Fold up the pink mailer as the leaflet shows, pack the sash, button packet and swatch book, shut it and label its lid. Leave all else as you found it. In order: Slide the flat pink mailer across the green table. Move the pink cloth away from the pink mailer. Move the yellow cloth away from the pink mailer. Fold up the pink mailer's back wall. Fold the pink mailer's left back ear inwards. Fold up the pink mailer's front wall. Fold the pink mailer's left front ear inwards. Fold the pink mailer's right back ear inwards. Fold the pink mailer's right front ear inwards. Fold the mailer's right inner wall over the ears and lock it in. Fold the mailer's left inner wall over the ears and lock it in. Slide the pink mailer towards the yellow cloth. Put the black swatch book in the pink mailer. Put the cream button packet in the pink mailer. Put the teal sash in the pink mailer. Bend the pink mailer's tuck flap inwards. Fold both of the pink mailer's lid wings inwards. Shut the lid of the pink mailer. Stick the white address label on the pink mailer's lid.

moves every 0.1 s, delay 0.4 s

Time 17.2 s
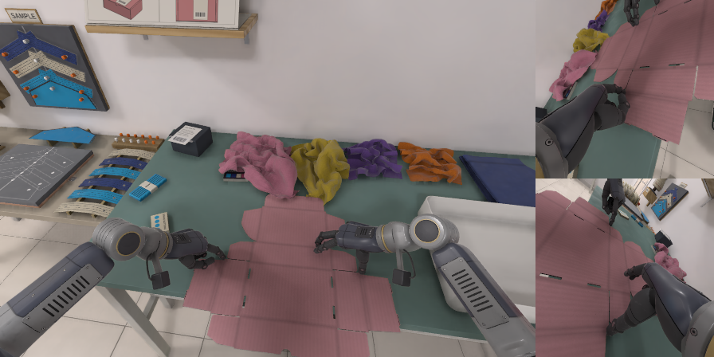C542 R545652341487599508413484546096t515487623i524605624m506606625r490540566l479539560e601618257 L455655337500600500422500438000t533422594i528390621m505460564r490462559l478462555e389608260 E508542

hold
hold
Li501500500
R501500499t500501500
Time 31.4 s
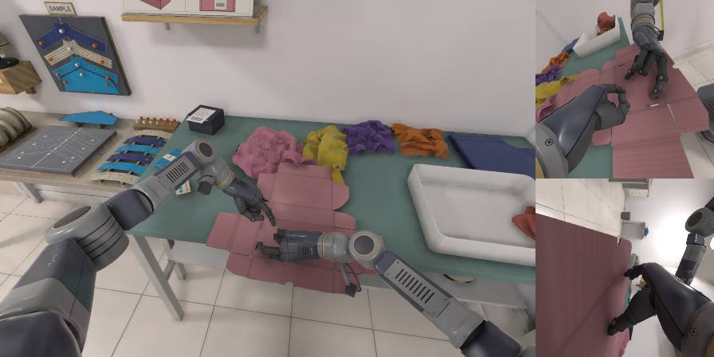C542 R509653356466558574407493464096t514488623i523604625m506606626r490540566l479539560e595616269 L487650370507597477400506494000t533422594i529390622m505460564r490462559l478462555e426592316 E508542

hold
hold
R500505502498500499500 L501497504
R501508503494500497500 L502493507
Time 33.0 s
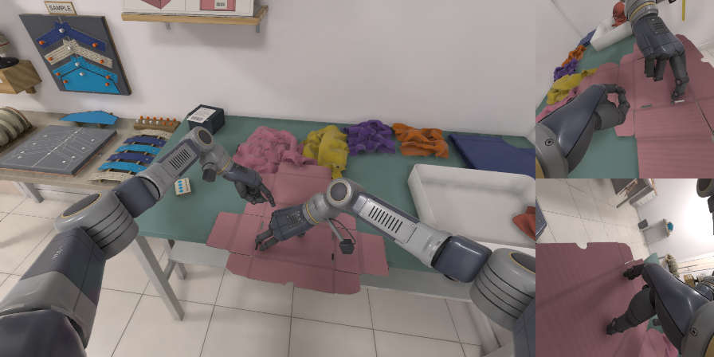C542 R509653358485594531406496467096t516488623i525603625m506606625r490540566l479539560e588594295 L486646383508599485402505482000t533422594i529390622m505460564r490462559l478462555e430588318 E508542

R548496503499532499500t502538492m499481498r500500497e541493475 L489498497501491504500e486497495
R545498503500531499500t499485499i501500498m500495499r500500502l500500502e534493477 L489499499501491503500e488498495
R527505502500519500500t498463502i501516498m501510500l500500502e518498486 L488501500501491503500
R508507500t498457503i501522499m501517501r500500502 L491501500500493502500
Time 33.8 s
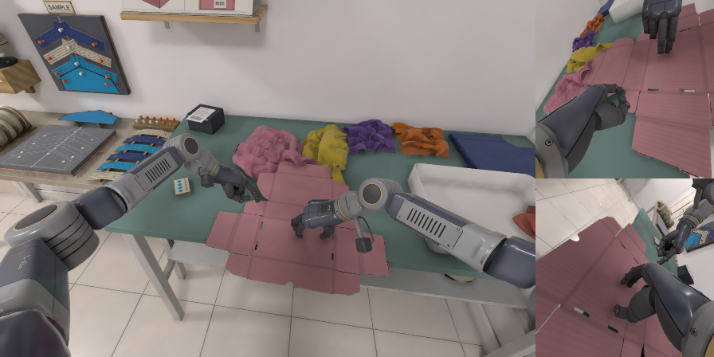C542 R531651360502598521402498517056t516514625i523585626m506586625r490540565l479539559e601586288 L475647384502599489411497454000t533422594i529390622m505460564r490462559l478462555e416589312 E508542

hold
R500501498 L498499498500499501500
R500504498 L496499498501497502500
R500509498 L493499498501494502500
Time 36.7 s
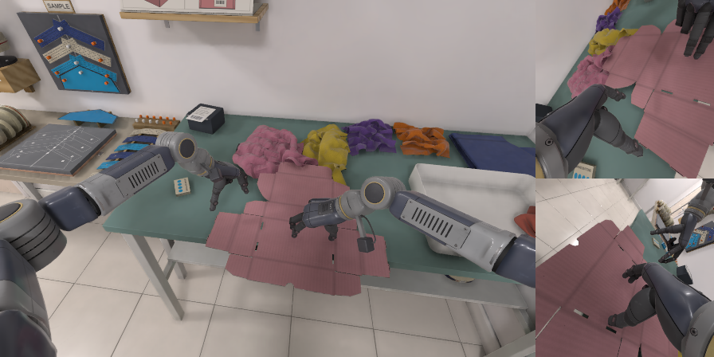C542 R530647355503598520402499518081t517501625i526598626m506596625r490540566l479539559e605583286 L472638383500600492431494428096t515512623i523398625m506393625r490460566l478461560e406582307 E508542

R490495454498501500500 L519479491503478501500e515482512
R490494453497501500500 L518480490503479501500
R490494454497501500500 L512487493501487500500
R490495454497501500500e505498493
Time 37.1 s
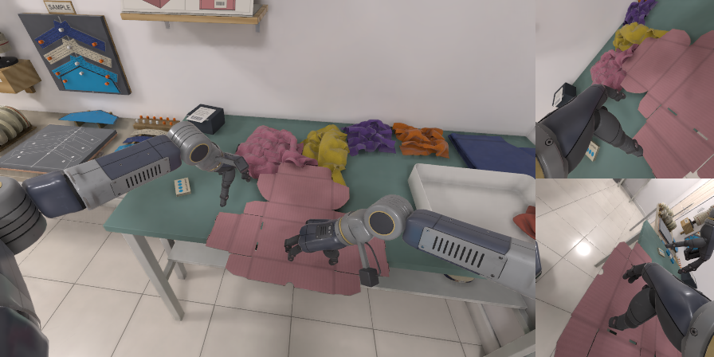C542 R526644336503599517402500519083t515498624i524596626m506596625r490540566l479539559e611578280 L478628381501600497459497409096t515512623i523398625m506393625r490460566l478461560e405572309 E508542

R489495455497501500500e505500494
R489495458e502504496
R494497473498500500500e501503498
hold
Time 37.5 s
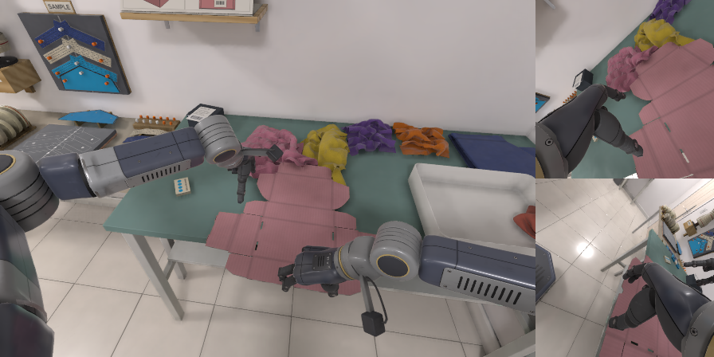C542 R521641316503599514402500521083t515498624i524596625m506596625r490540566l479539559e615574276 L485619378500600501485500401096t515512623i523398625m506393625r490460566l478461560e411565314 E508542

hold
R499500500
hold
hold
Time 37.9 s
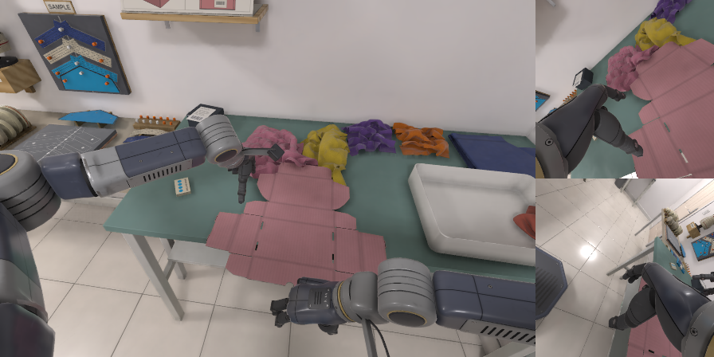C542 R518640299503599511402501522083t515498624i524596625m506596625r490540566l479539559e617575274 L485620378500600500486500401096t515512623i523398625m506393625r490460566l478461560e411565314 E508542

hold
L500500498
L500500497
hold
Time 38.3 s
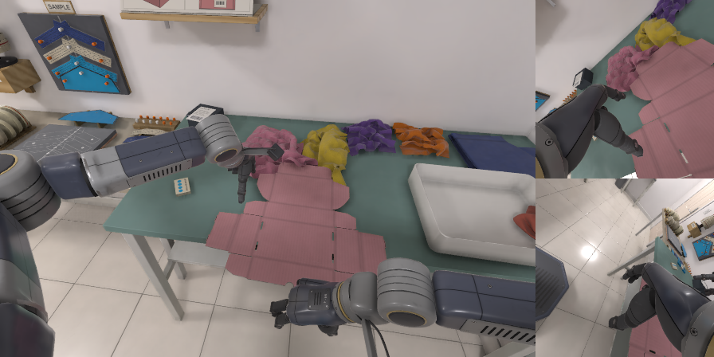C542 R517640299503599510402501522083t515498624i524596625m506596625r490540566l479539559e616575274 L485620378500600500486500401096t515512623i523398625m506393625r490460566l478461560e411565314 E508542

hold
hold
L500499499 B502500500
B507499500
B515499500
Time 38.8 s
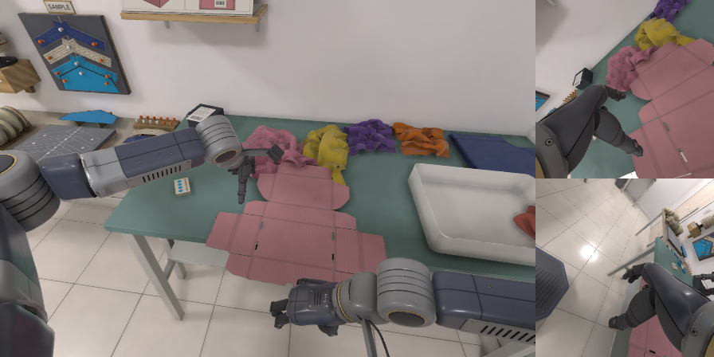C542 R517640299503599510402501522083t515498624i524596625m506596625r490540566l479539559e616575274 L485620378500600500486500401096t515512623i523398625m506393625r490460566l478461560e411565314 E508542

B523498500
B531498501
B538497501
B543497501
B547496501
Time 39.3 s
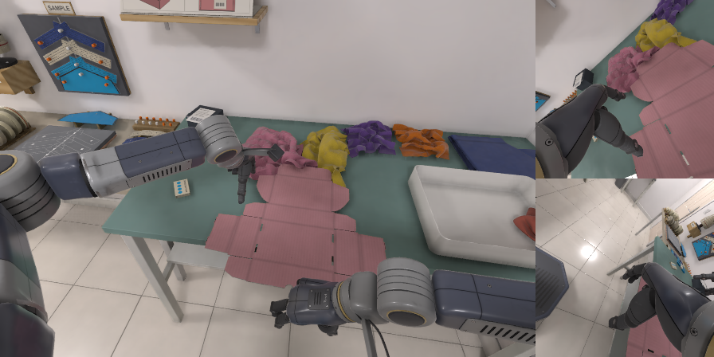C542 R518640300503599510402501522083t515498624i524596625m506596625r490540566l479539559e616575276 L485619378500600500486500401096t515512623i523398625m506393625r490460566l478461560e411566315 E508542

B550496501
B553496500
B555496500
B555496501
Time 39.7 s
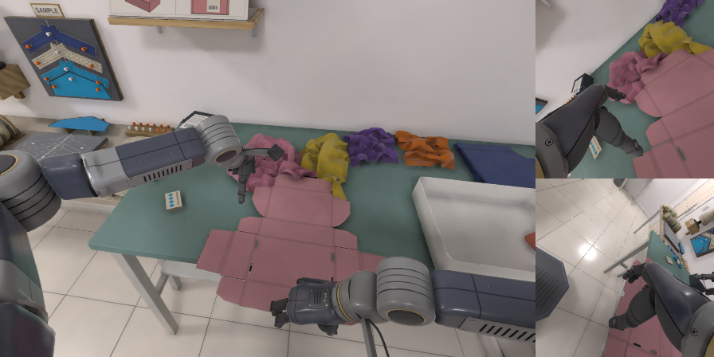C542 R518640299503599510402501522083t515498624i524596625m506596625r490540566l479539559e616575275 L485620378500600500486500401096t515512623i523398625m506393625r490460566l478461560e411566314 E508542

B554496502
B551496501
B548497501
R500499498 B544497501
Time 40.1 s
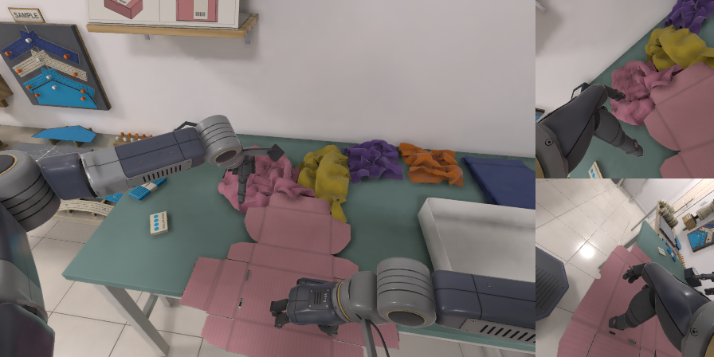C542 R518640299503599510402501522083t515498624i524596625m506596625r490540566l479539559e616575275 L485620378500600500486500401096t515512623i523398625m506393625r490460566l478461560e411566314 E508542

B539497500
B532497500
B525498500
B518499501
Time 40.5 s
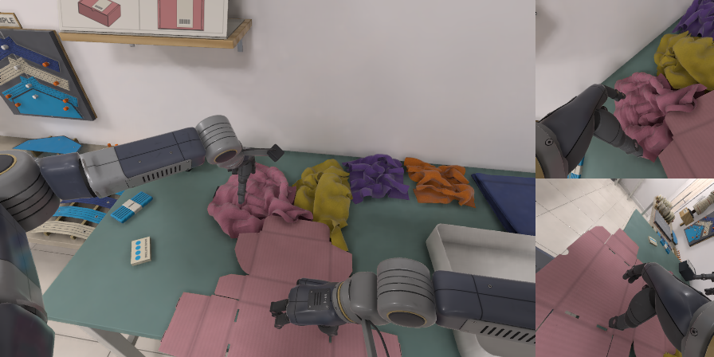C542 R517640299503599510402501522083t515498624i524596625m506596625r490540566l479539559e616575274 L485620377500600500486500401096t515512623i523398625m506393625r490460566l478461560e410565313 E508542

B510499500
hold
hold
hold
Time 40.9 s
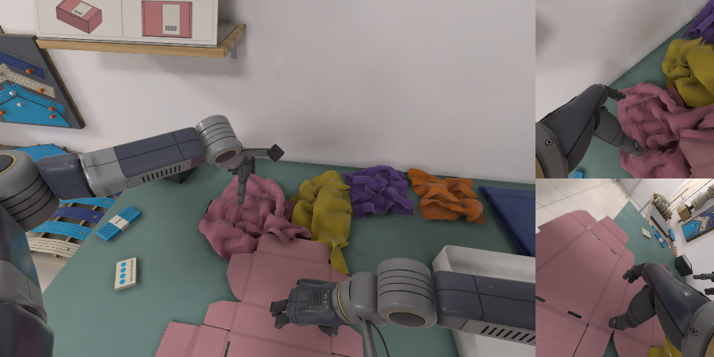C542 R517640298503599510402501522083t515498624i524596625m506596625r490540566l479539559e616574273 L485620377500600500486500401096t515512623i523398625m506393625r490460566l478461560e410565313 E508542

hold
hold
hold
hold
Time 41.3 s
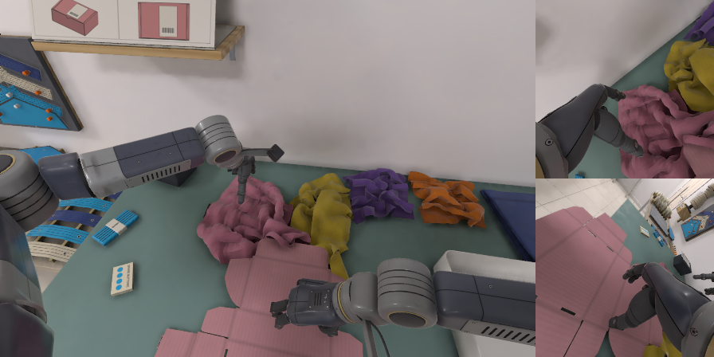C542 R518640299503599510402501522083t515498624i524596625m506596625r490540566l479539559e616575274 L485619377500600500486500401096t515512623i523398625m506393625r490460566l478461560e410565314 E508542

hold
hold
hold
R501510499 L502513498
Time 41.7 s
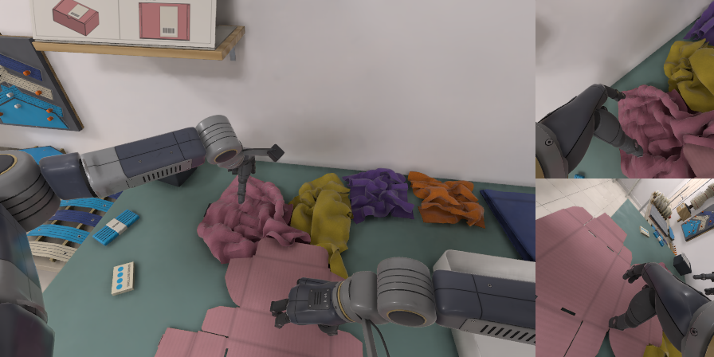C542 R518640299503599510402501522083t515498624i524596625m506596625r490540566l479539559e616575274 L485620378500600500486500401096t515512623i523398625m506393625r490460566l478461560e411565314 E508542

R502520498 L504527496
R502524498 L504533495
R502523498 L504532496e505516501
R501516498 L504531495e505513501
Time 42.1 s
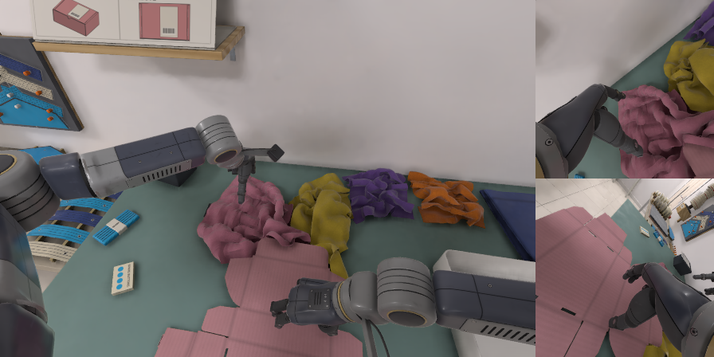C542 R518640299503599510402501522083t515498624i524596625m506596625r490540566l479539559e616575274 L485620378500600500486500401096t515512623i523398625m506393625r490460566l478461560e411565314 E508542

R500510499500501500500 L503530495
R500508499 L502524497
R500508499 L501517499
L500514499
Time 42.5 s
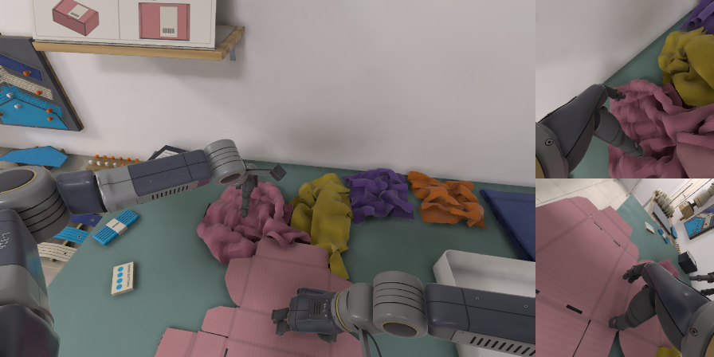C542 R518649298503599510402501522083t515498624i524596625m506596625r490540566l479539559e616581272 L487633376500600500486500401096t515512623i523398625m506393625r490460566l478461560e412573314 E508542

Ri501501500 L499514499
L499514499
Rt500499500 L499512500e502504500
L500508500
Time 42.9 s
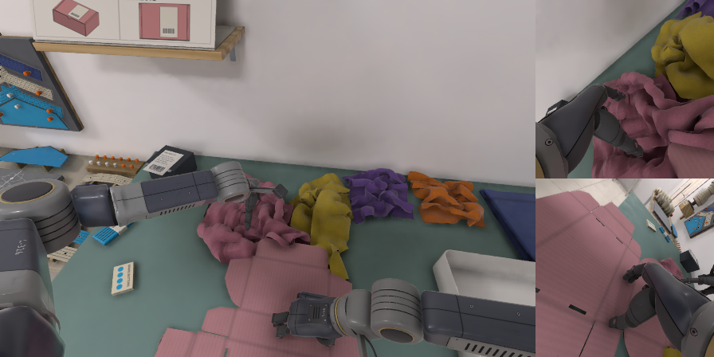C542 R518653298502599510403500522082t515498624i523595625m506596625r490540566l479539559e616584271 L488644375500600500486500401096t515512623i523398625m506393625r490460566l478461560e414579314 E508542

Ri502501500
hold
Ri502502500 Lt500492501i500502500m500504500
Lt500491501i500503500m500505500
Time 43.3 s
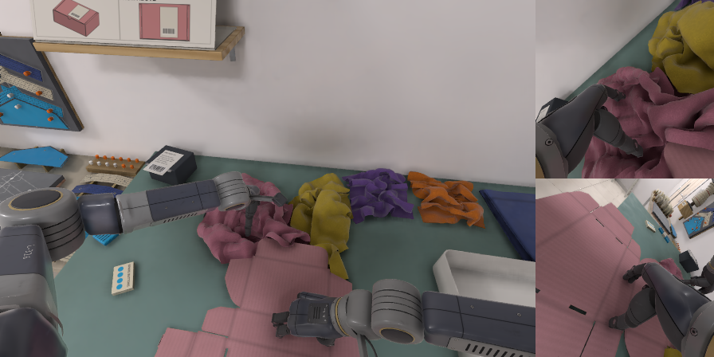C542 R518653299502599510403499522082t515498624i523595625m506596625r490540566l479539559e616584271 L488650375500600500486500401096t515512623i523398625m506393625r490460566l478461560e414582314 E508542

L499499499t500492501m500505500
Lt500494500m500505500
Lt500494500i501496498m500505500
Lt500494500i501496498m500505500
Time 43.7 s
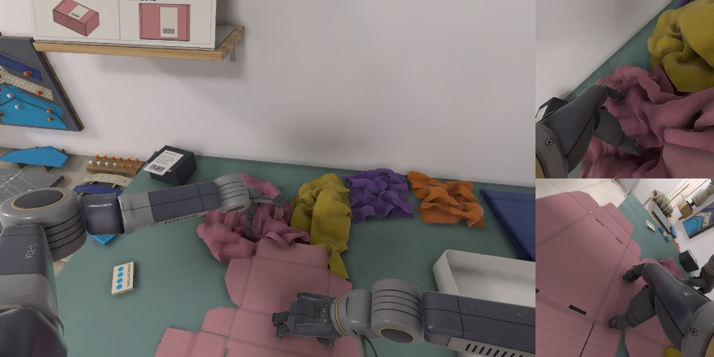C542 R518653299502599510403499523083t515498624i523595626m506596625r490540566l479539559e616584271 L488651376500600500486500401095t515508624i523401626m506395625r490460566l478461560e415582314 E508542

Ri502503499 Lt500494500i501491498m500505500
Lt500494500m500505500
Lt500494500m500505500
Lt500494500m500505500
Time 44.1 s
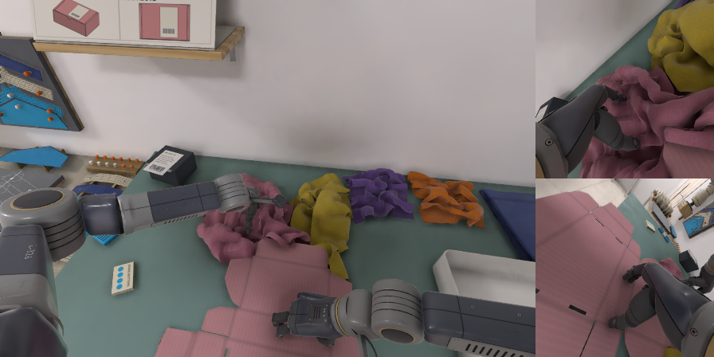C542 R518653299501599510403499523083t515498624i523595626m506596625r490540566l479539559e616584271 L488651376500600500486500401081t515500624i523405627m506402625r490460566l478461560e415582314 E508542

Lt500495500m500505500
Lt500495500m500505500
R500505499i502503500 Lt500496500m500505500
Lt500496500m501505500
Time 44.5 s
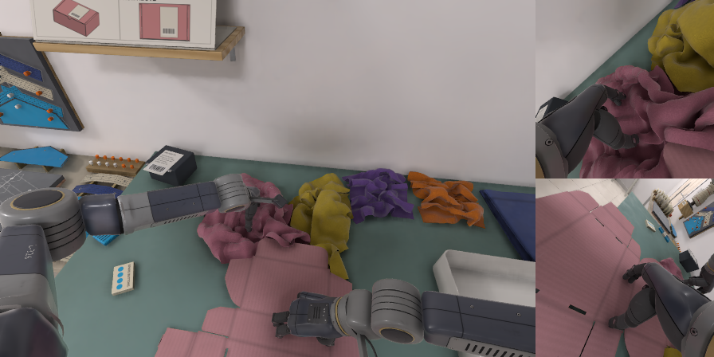C542 R518653299502599510403500523083t515498624i524596625m506596625r490540566l479539559e616584271 L488651376500600500486500401075t515493624i524398626m506408625r490460566l478461560e415582314 E508542

Lm501505500
Lt499497500m500505500
Rt499499500 Lm500505500
Lt500498500m500505500
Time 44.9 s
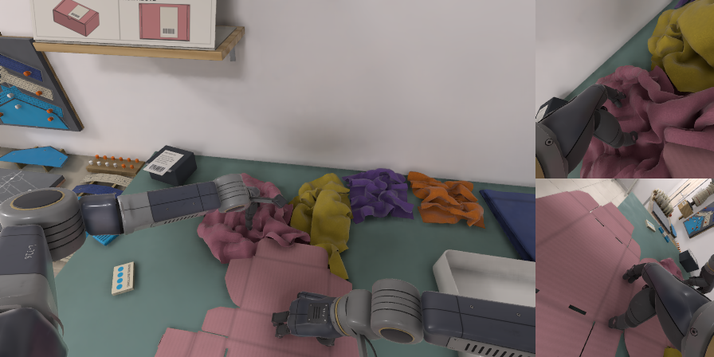C542 R518653299502599510403499523083t515498624i524595625m506596625r490540566l479539559e616584271 L488651376500600500486500401067t516488624i524398626m506414625r490460566l478461560e415582314 E508542

Lt500498500m500505500
Lt500498500m500505500
Ri502504500 Lt500502500m500505500
Lt500503500m500505500
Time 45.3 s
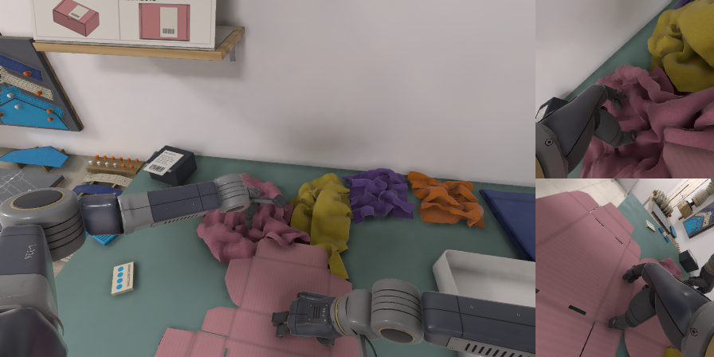C542 R518653299502599510403499523083t515498624i524595625m506596625r490540566l479539559e616584271 L488651376500600500486500401061t515485624i524398626m506420625r490460566l478461560e415582314 E508542

Rt500501500 Lm500505500
Lm500505500
Ri501505499 Lt500501500m500505500
Lm500505500
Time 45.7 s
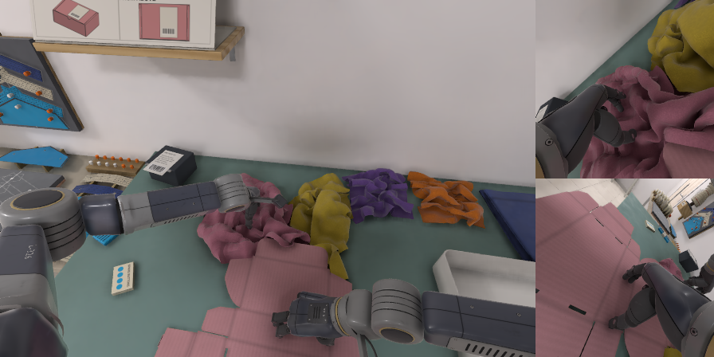C542 R518653299501599510403499523084t515497624i524595626m506596625r490540566l479539559e616584271 L487651376500600500486500401057t515484624i524398626m506426625r490460566l478461560e414582314 E508542

Lm500505500
R500505499 Lm500505500
Rt501501500 Lm500505500
Ri502504499 Lm500505500
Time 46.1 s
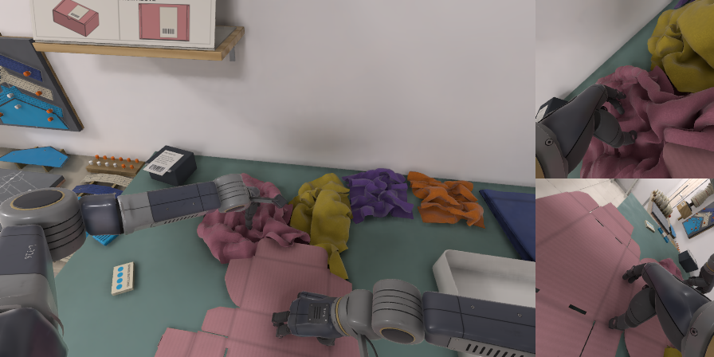C542 R518653299501599510403499523084t515497624i524595626m506596625r490540566l479539559e616584271 L487651376500600500486500401056t515486624i524398625m506432625r490460566l478461560e414582314 E508542

Rt501501500 Lm500505500
Lm500505500
Lm500505500
Lm500505500
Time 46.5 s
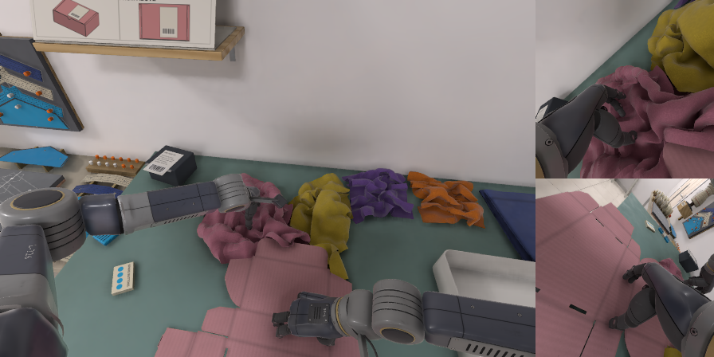C542 R518653299501599510403499522084t514497624i524596626m506596625r490540566l479539559e616584271 L487651376500600500486500401054t515487624i524398625m506438625r490460566l478461560e414582314 E508542

Lm500505500
Ri501503499 Lm500505500
Rt501502500 Lm500505500
Rt501502501 Lm500505500
